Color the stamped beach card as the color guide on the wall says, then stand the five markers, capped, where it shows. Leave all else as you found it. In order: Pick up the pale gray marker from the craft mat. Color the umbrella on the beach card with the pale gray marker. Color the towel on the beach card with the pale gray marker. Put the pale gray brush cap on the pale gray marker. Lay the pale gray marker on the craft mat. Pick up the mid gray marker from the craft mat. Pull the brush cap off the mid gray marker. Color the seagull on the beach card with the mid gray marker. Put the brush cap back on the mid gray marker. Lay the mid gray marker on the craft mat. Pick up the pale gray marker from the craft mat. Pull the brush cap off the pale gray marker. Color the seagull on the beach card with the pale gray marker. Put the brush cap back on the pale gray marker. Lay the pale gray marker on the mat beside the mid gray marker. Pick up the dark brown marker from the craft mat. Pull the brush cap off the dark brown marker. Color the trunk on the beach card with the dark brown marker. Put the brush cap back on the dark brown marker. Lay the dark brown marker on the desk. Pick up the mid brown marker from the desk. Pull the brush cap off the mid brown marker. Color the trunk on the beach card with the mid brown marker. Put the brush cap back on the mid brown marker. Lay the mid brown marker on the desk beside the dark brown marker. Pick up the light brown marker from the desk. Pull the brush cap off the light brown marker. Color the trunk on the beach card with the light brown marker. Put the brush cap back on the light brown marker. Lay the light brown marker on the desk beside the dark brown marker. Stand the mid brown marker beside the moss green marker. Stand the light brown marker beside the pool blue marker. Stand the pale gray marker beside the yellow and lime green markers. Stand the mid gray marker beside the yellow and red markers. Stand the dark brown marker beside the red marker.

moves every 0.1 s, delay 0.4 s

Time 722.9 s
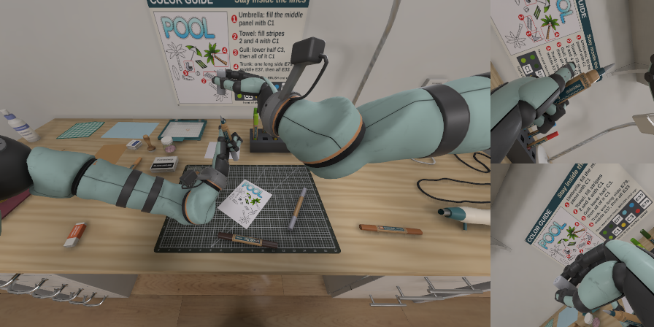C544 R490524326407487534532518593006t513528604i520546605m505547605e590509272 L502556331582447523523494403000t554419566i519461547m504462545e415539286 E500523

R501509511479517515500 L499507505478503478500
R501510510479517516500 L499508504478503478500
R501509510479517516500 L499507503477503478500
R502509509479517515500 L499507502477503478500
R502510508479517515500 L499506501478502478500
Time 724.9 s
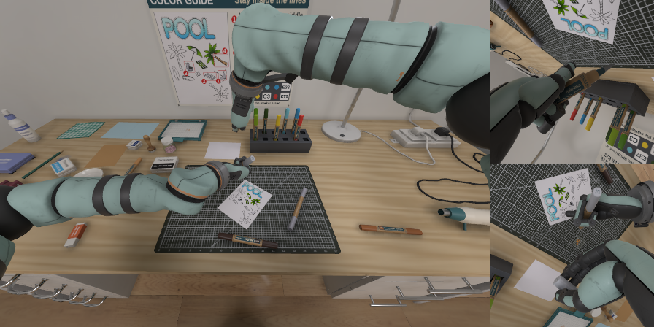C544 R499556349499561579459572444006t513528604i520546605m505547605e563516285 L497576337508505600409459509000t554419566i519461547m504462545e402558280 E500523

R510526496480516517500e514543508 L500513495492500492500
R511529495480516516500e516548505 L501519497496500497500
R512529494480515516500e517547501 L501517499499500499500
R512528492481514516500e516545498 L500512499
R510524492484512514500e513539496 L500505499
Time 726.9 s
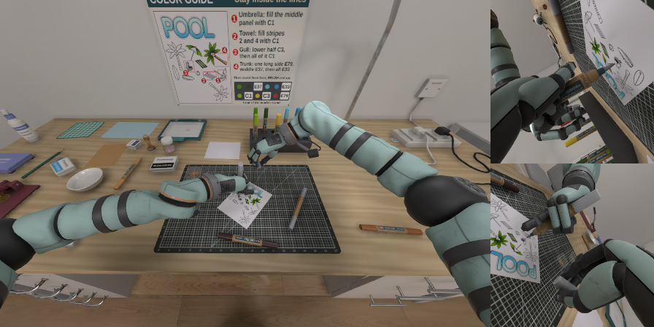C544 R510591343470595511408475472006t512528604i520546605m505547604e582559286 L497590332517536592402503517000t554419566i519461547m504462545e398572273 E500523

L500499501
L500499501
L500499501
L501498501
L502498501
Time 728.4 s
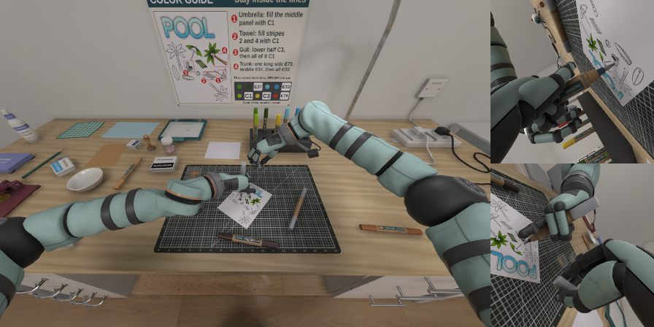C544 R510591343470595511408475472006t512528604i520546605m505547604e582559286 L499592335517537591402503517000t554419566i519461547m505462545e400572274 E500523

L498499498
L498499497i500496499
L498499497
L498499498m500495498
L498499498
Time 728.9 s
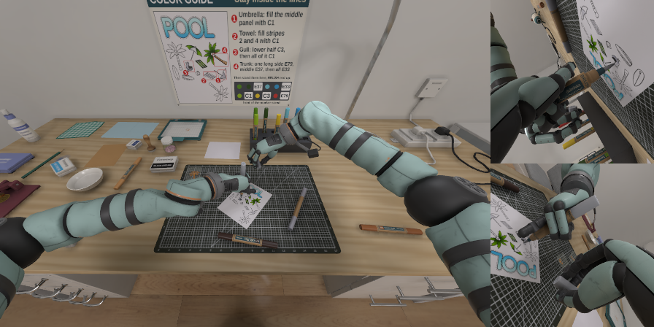C544 R510591343470595511408475472006t512528604i520546605m505547604e582559286 L499592334517537592402503517000t554419566i519461547m505462545e400572274 E500523

L499499498
L500499498
L500499497
hold
L501499497
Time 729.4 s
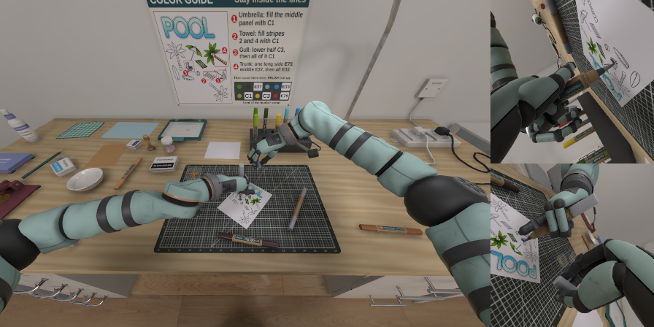C544 R510591343470595511408475472006t512528604i520546605m505547604e582559286 L498592333517537591402503517000t554419566i519461548m505462545e398573273 E500523

L502499497
L503499498
hold
L502498498
L502498498
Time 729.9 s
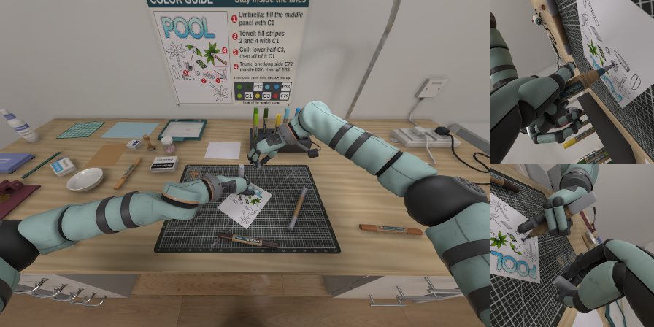C544 R510591343470595511408475472006t512528604i520546605m505547604e582559286 L498592332517537591402503517000t554419566i519461547m505462545e398573273 E500523

hold
hold
L499499499
hold
L498499499
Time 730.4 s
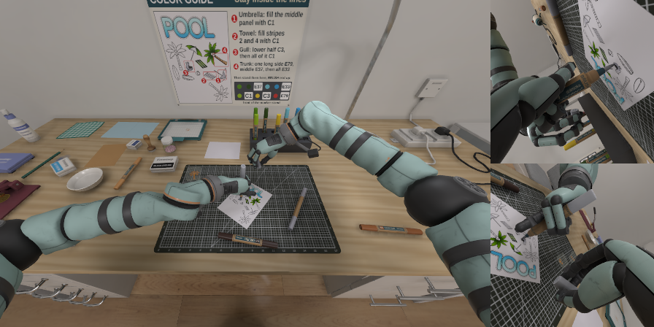C544 R510591343470595511408475472006t512528604i520546605m505547604e582559286 L499592332517537591402503517000t554419566i519461547m505462545e399573273 E500523

L498499499
L498499499
L498499500
L498499501
L499499501
L499499501
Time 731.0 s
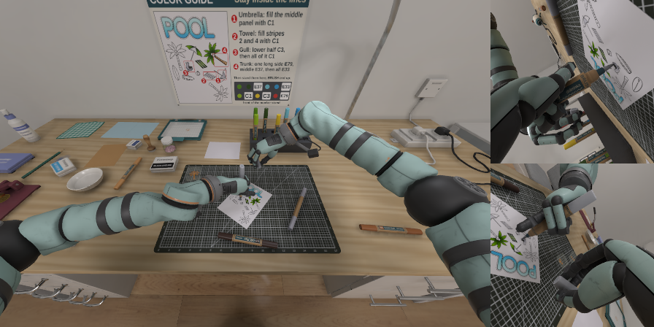C544 R510591343470595511408475472006t512528604i520546605m505547604e582559286 L498592332517537592402503517000t554419566i519461547m505462545e398573273 E500523

L499499502
L500498502
L500498502
L501499501
L501499501501500500500i500497498m500496499
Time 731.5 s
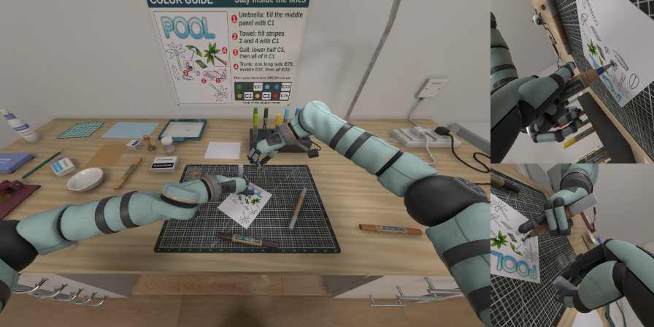C544 R510591343470595511408475472006t512528604i520546605m505547604e582559286 L497592333517537591402503517000t554419566i519461548m505462545e398573273 E500523

L501498501i500498499m500498499
L502498501m500497499
L503499500
L503499500i501497499
Li501498499m500497499
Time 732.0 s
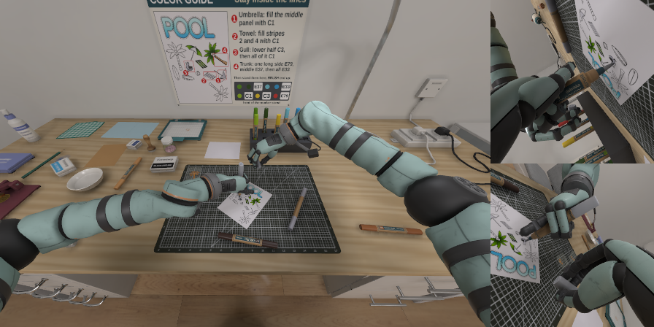C544 R510591343470595511408475472006t512528604i520546605m505547604e582559286 L498592334517537591402503517000t554419566i519461547m505462545e398572273 E500523

L502498500i500497499
hold
L502499499
L501499498i501496498m500495499
hold
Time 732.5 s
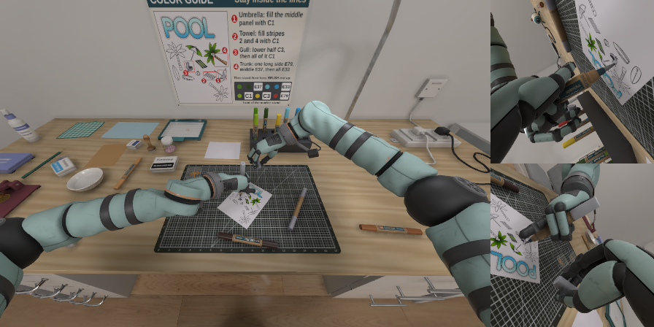C544 R510591343470595511408475472006t512528604i520546605m505547604e582559286 L499592335517536592402503517000t554419566i519462547m505462545e399572274 E500523

L500498499
L500496499
L500494499
L500493499
L501493499
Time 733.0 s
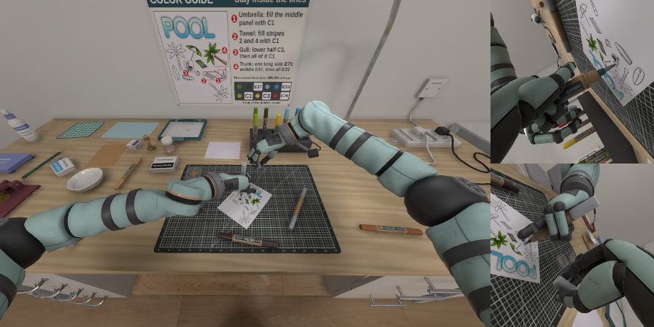C544 R510591343470595511408475472006t512528604i520546605m505547604e582559286 L499592335517536592402503517000t554419566i519461547m505462545e400573274 E500523

L501495498
hold
L500498499
hold
L500497499
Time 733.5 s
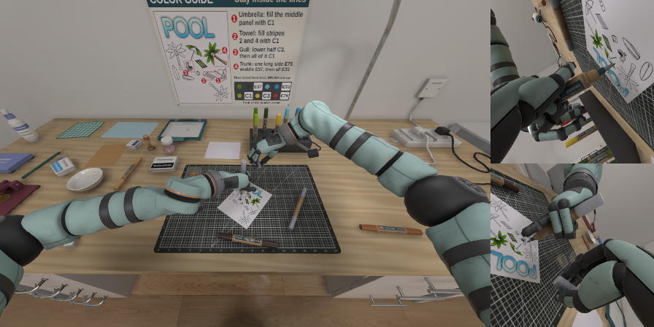C544 R510591343470595511408475472006t512528604i520546605m505547604e582559286 L499589335517536592402503517000t554419566i520461547m505462545e400571275 E500523

R499494498499500500500 L500493499
R498489497498499500500e491499503 L500488499501500501500
R496481495496499499500e487499504 L501481499504500504500
R494473494493499499500e483496506 L503476499508501509500
R492464493491499499500e479490507 L504477499514501515500
R490457492489500499500e475487507 L505479500518501519500
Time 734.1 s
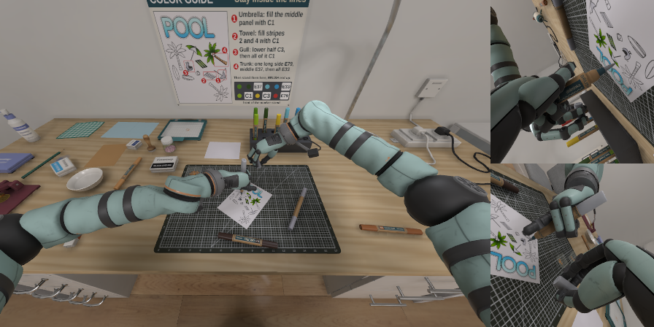C544 R510590343470595511408474472006t512528604i520546605m505547604e582559286 L499589334517536592402503517000t554419566i520461547m505462545e400570275 E500523

R489454491486502501500e474487506 L506479500520501521500
R490455491484505502500e476489505 L506479499521501522500
R491459492485508502500e482492503 L506479499521501522500
R492464493485509503500e487494501 L506480500521501522500
R494469493485510505500e492500501 L505481500521501522500
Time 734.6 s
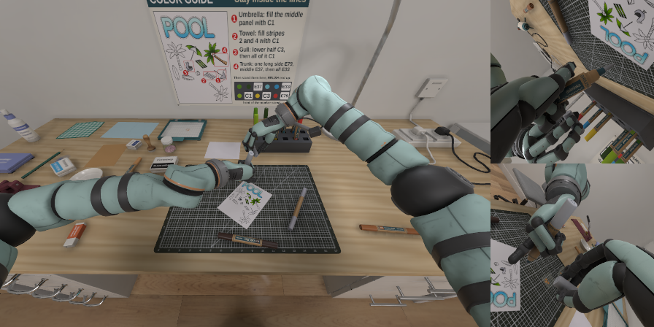C544 R506574340472596496408472474006t512528604i520546605m505547604e574555289 L501577335513520597404478517000t554419566i520461547m505462545e402560279 E500523

R494473494486512505500e498504500 L504482499521501522500
R495476495487512505500 L504482499521501522500
R496477495488512506500 L504482500521501522500
R496480495488512507500 L503482500521501522500
R497483495488512507500 L502483499521501522500
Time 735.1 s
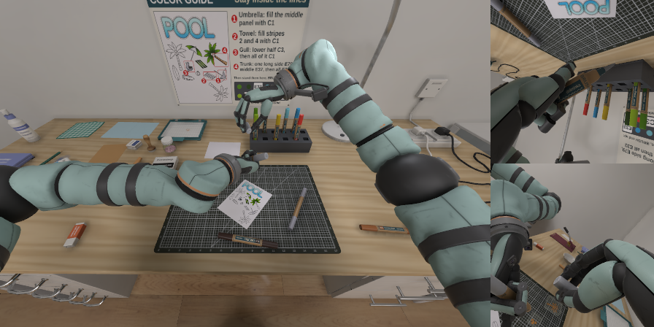C544 R501554336466590475407463495006t512528604i520546605m505547604e567551290 L504566335513487598420440503000t554419566i520461547m505462545e409550284 E500523

R497484496488512507500 L501484499521501522500e507485501
R497484496488512507500 L501485500521501521500e505485500
R498485496488513507500 L500486500521501521500
R497486496489513507500 L500486499521501522500
R497488496489512508500 L499488498521501522500
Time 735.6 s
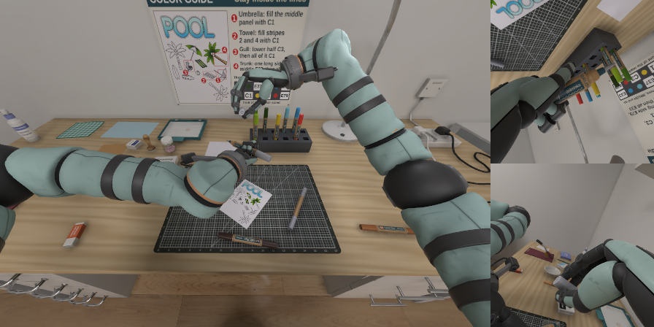C544 R498542333449578464414456526006t512528604i520546605m505547604e572554289 L506556335528457586452417474000t554419566i520461547m505462545e413541285 E500523

R498489496489512508500 L498489498522501522500
R498489496489512508500 L498490498522501521500
R498490496489512508500 L497491497521500521500
R498491496490512508500 L496493496521500522500e499486496
R498491496490512509500 L495496495521501522500e497486495
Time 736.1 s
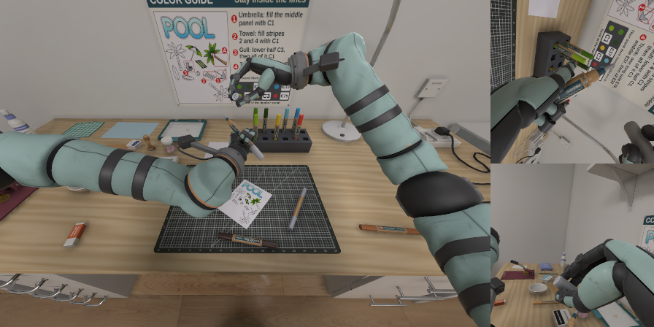C544 R495533332429560463432455558006t512528604i520546605m505547604e580558287 L507548335554442561489423437000t554419566i520461547m505462545e414533285 E500523

R498491496489512509500 L494499494521501521500e498491496
R498491496489512508500 L493502494520500520500
R497492497489513508500t502513496i498492497m500495498 L493504494516500517500
R497493497490513509500 L494504494513500513500
R498493496490512509500 L495503496509500509500
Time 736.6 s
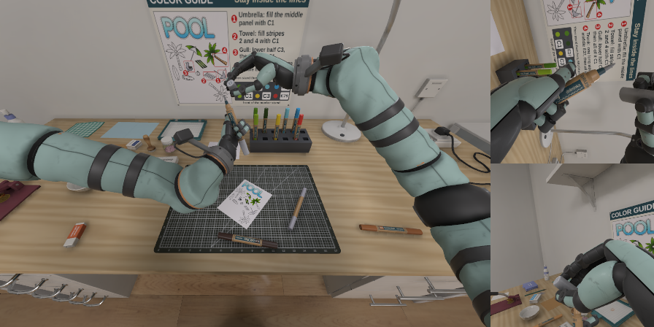C544 R494528331413540471455460580006t512528604i520546605m505547604e588561284 L506545333579450536514457411000t554419566i520461547m505462545e413526282 E500523

R498494496490511509500 L497501497505501505500
R497494496490511510500 L499499498502501502500
R497494496489512510500
R498493496489513509500
R498493497490512509500
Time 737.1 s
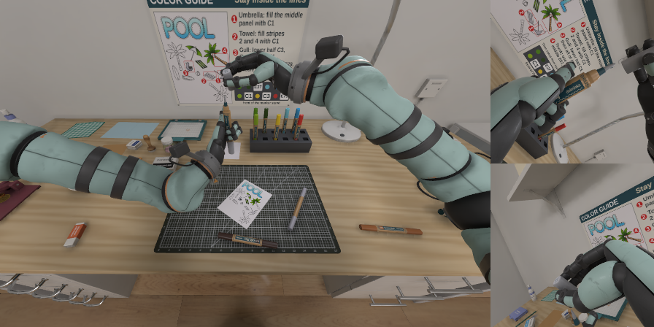C544 R492524330404522485479472594006t512528604i520546605m505547604e595556281 L503548330591465524521489403000t554419566i520461547m505462545e411523280 E500523

R497494497490512510500
R497496496491511509500
R498501497493509507500 L500499499
R499507498495506505500
R500510498497503503500
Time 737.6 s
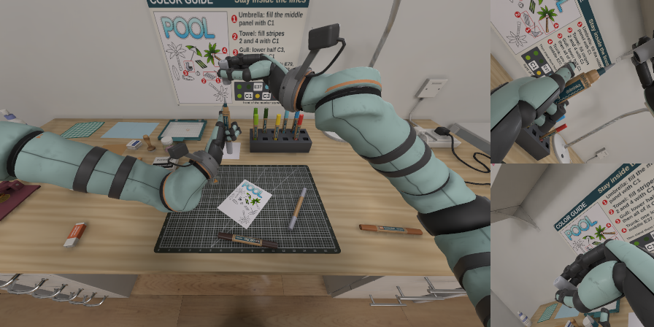C544 R491520329400502507507492599006t512528604i520546605m505547604e589565282 L503549330592468522521492402000t554419566i520461547m505462545e410523280 E500523

R500508498
R500504498
hold
hold
hold
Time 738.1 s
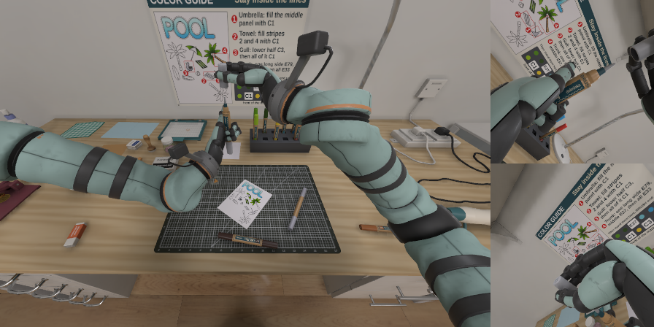C544 R490522329403492522521505598006t512528604i520546605m505547604e581573283 L503549330592468522521492402000t554419566i520461547m505462545e410523280 E500523

R500501501498499499500t502515495i498491496m500494497
R499504502497499498500
R499508500498500499500
R500511499499500500500
R500512499
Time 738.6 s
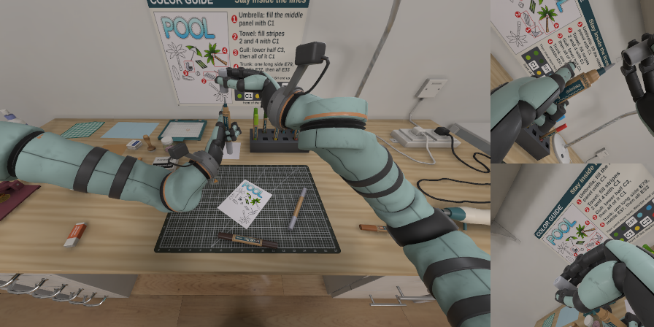C544 R490524329403492522522505598006t512528604i520546605m505547604e581575283 L503549330592468522521492402000t554419566i520461547m505462545e410523280 E500523

R500511499
R500508499
R500506499
R500504499
R500503499t502512497i498494498m499496499
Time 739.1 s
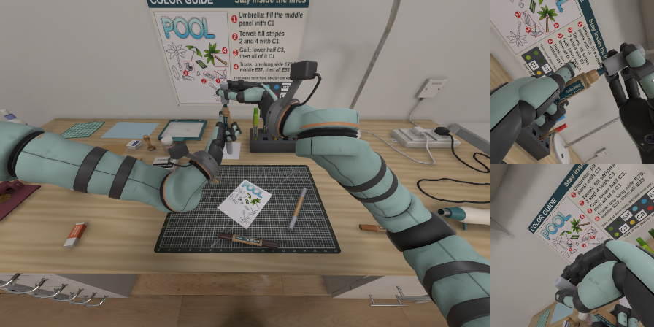C544 R490530330402494521521508597005t512528604i520545605m506547604e582577281 L503549330592468522521492402000t554419566i520461547m505462545e410523280 E500523

Rt501504499i499498499m500499499
R501499498t500499500i500501500m500501500
Rt500498500i501501500m500502500
Rt500498500i501502500m500502500
Rt500498500i500502500m500502500
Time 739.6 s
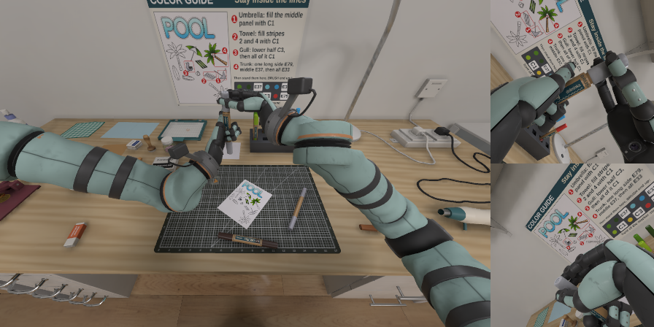C544 R490534330402494521521508597005t512528604i520544605m506547604e582581280 L503549330592468522521492402000t554419566i520461547m505462545e410523280 E500523

Rt500495500i500508500m500506500
Rt501491500i500513501m500511501
Rt501493500i500512501m500510501
Ri500508500m500507501
hold
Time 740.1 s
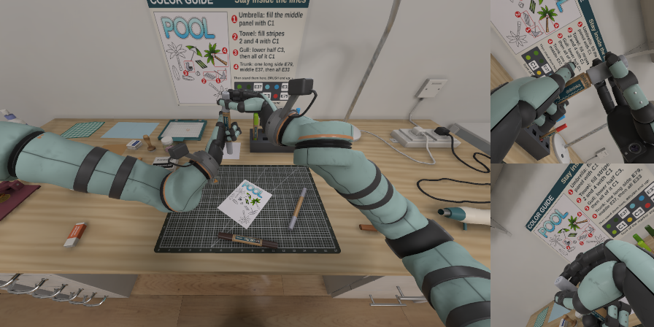C544 R490534330402494521521509597011t512525604i520547605m506550604e582581280 L503549330592468522521492402000t554419566i520461547m505462545e410523280 E500523

Ri500502500
hold
hold
hold
R500494499
R499489499
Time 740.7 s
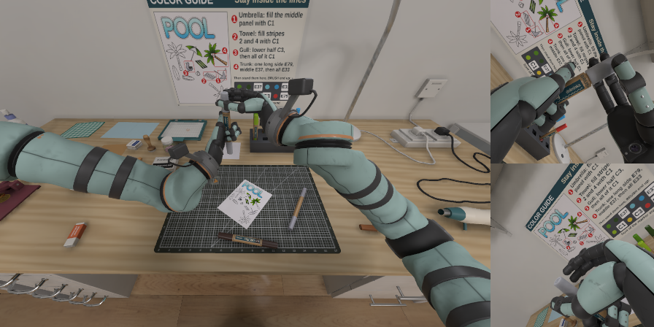C544 R490534330402494521521508597031t513517604i520562605m506561605e582581280 L503549330592468522521492402000t554419566i520461547m505462545e410523280 E500523

R499481499
R496473500500502499500
R483471505500509499500e462489515
R469474510500514498500e434499513
R464483513502511496500e434502506
R466491514504506495500e454497502
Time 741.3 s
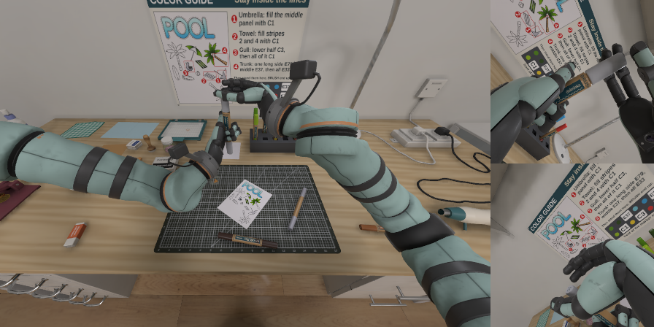C544 R490529330402494521521509597031t513517604i520562606m506561605e581578281 L503549330592468522521492402000t554419566i520461547m505462545e410523280 E500523

R475498513504503496500
R485504509504501497500
R493508504503500498500
R498509501
R499508499
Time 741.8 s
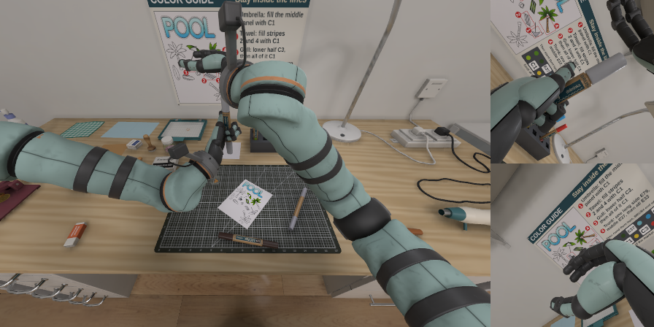C544 R474519337407499537537503593031t513517604i520562606m506561605e556574287 L503549330592467522521492402000t554419566i520461547m505462545e411523280 E500523

R500507499
R501505499500500501500 L501497499500500501500
R502503500501500502500 L501497499500500502500
R503501500502500503500 L501496499500500502500
R503502500502500504500 L501495499501500502500
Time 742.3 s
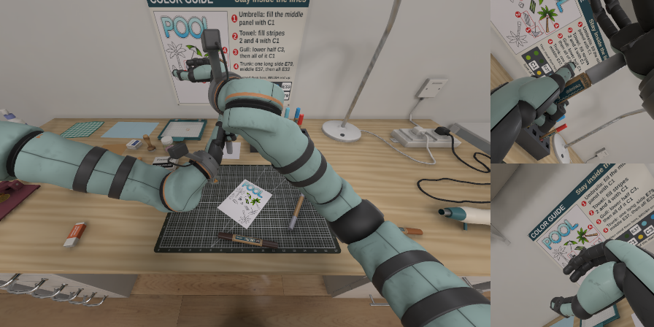C544 R471523340407501537537499593031t513517604i520562606m506561605e553575286 L503549330592468522521492402000t554419566i520461547m505462545e410523280 E500523

R502503500502500504500 L501494499501500503500
R502503500502500504500 L502493499
R502504500502500505500 L502492498500499503500
R503504501503500506500 L502493498500499504500
hold
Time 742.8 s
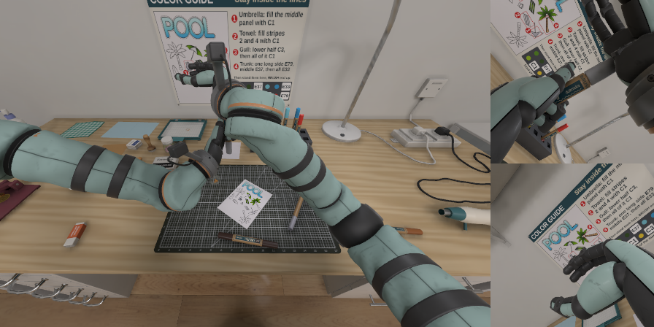C544 R471525340407498537537499593031t513517604i520562606m506561605e554577285 L503549330593469522521492402000t554419566i520461547m505462545e410522280 E500523

R502505500 L502493499
R501505500
hold
hold
hold
